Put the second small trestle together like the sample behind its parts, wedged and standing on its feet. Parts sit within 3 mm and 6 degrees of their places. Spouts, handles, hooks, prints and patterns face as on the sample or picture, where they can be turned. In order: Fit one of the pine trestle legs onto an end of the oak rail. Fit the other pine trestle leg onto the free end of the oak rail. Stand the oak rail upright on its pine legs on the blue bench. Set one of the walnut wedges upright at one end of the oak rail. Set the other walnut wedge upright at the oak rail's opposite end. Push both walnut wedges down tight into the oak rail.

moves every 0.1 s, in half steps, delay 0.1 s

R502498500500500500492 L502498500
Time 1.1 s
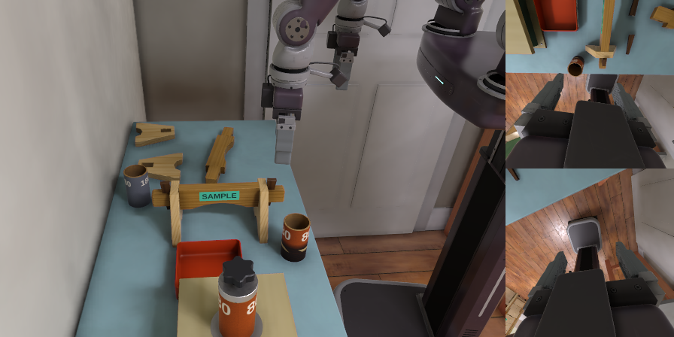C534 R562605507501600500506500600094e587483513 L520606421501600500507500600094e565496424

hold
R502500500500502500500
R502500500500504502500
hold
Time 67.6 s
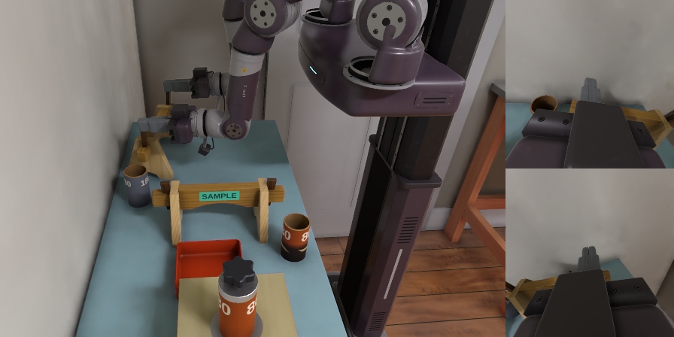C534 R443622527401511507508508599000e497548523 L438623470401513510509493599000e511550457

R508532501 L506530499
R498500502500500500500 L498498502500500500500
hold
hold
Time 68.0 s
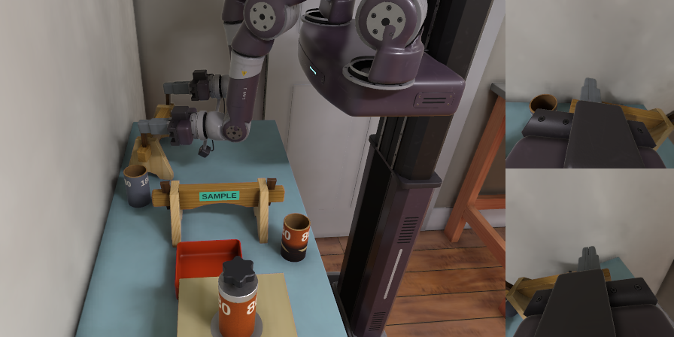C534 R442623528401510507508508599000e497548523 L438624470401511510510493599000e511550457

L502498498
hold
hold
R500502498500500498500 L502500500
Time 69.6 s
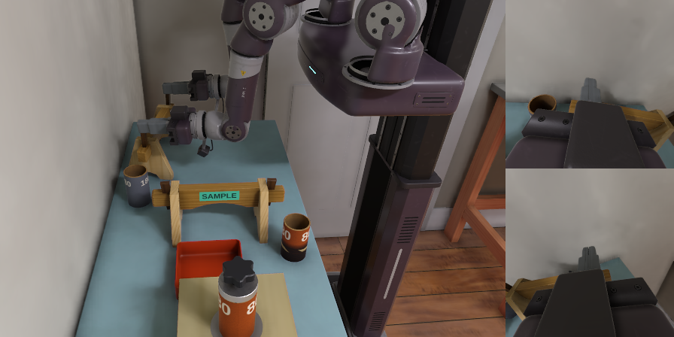C534 R442624527401511507508508599000e497549523 L437624470401512510509492599000e511551457

R506520501 L506520499
R506520501 L507522497
R506522501 L507524497500502492500
R508522501 L509526498
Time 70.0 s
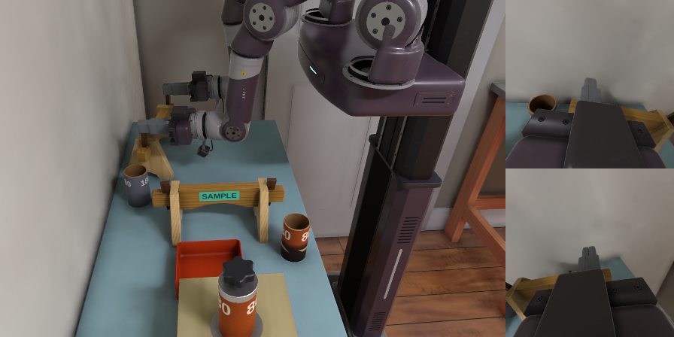C534 R442624527401511507508508599000e497550522 L437624470401511510509492599000e511552457

R508522501500500490500 L506520499
R508524501 L506522499498500491500
R498500502500500500500 L498500502500500500500
hold
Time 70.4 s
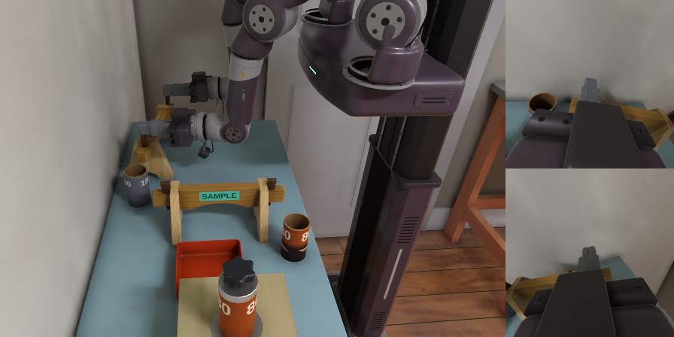C534 R442625527401512507508508599000e497550522 L438625470401512510509492599000e511552457

hold
hold
hold
R504500499 L507502497
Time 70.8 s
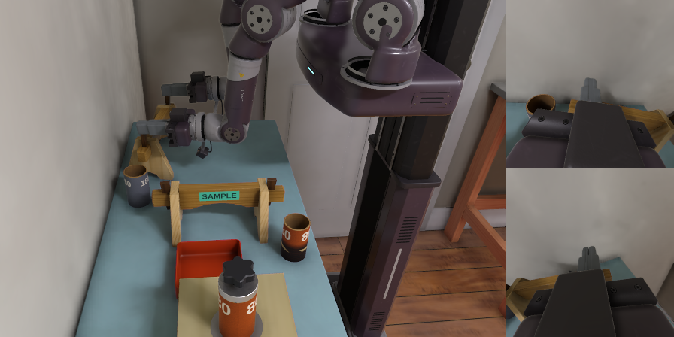C534 R441625527401511507508508599000e497550523 L437625470401511510510492599000e511552457

hold
R504502499 L504504499
R504504499 L504506499500500498500
R504504499500500498500
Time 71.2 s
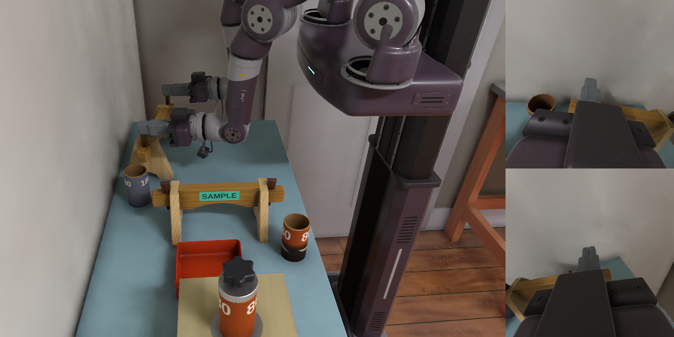C534 R441625527401511507508508599000e497550522 L437625470401511510510492599000e511552457

R504506499 L504508499499500496500
hold
R504508499 L504510499
R504510499499500496500
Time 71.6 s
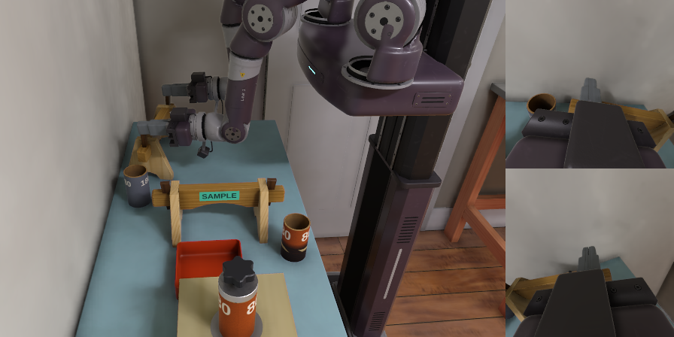C534 R441625527401511507508508599000e497550522 L437625470401512510509492599000e511552457

L505512497
R506512499 L507514497
hold
R506514499501500494500 L507516497499500494500
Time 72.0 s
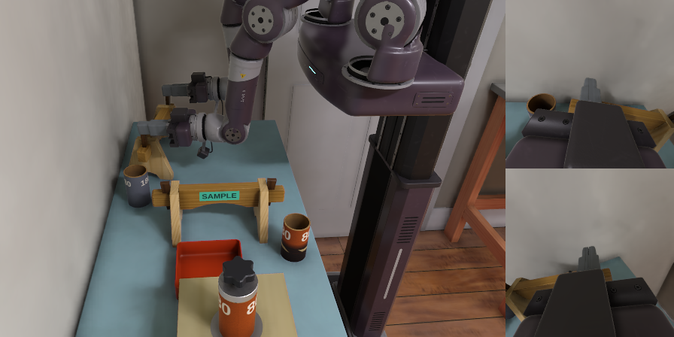C534 R441625527401511508508508599000e497550522 L437625470401511510510492599000e511553457

R506516499 L507518497
hold
R508518500 L507520497498500491500
R508520500 L507522497
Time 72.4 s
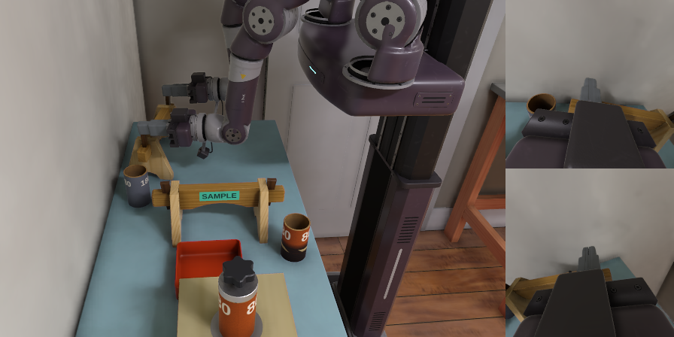C534 R442625527401511508509508599000e497551522 L437625470401511510509492599000e510553457

R508520500500500492500
R508522500 L507524497
R508524500
R508524500500500490500 L509526498
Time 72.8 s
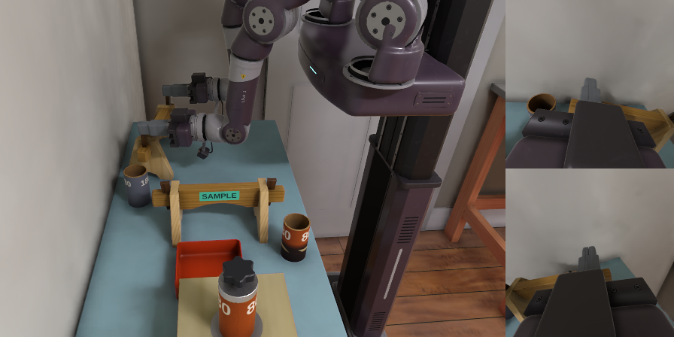C534 R442625527401510508509508599000e497551522 L437625470401511510509492599000e510553457

R508524500 L509528498498502489500
R508526500
R496502499500500500500 L496502499500500500500
hold
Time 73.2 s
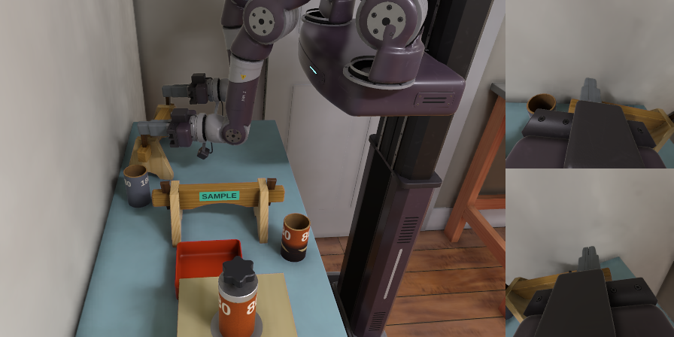C534 R442626527401510508509507599000e497552522 L437625470401509511510493599000e510554457

hold
hold
hold
R504504499 L504506499
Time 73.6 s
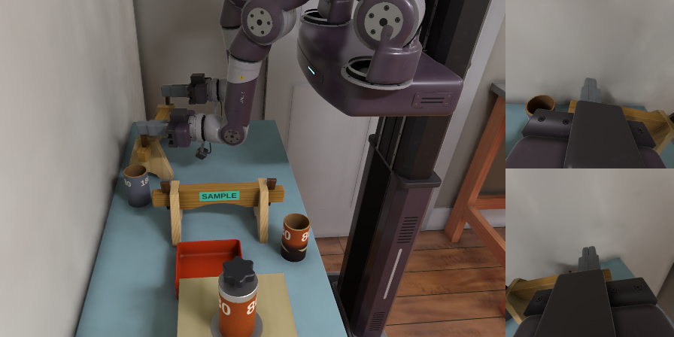C534 R441626527401510508509507599000e497551522 L437625470401510510510492599000e510553457

R506508499 L506510499
R508512500 L508514500
R508518500 L510520500
R510522500 L510524500
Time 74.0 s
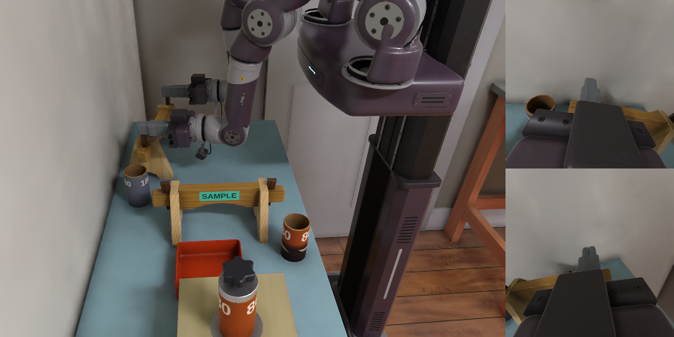C534 R441626527401508508509507599000e497553522 L437625470401508510509492599000e510555457

R510524500 L513526498
R510526500
L511528498
hold
